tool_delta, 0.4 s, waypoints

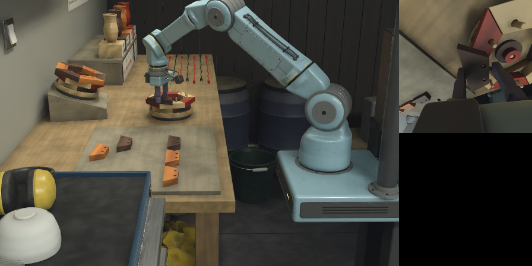R -143 520 1782, 1 100 0, 39 -1 92, 45. Camera 603, 0 34 94, 100 0 0

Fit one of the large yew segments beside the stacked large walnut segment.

R500498489500500500499
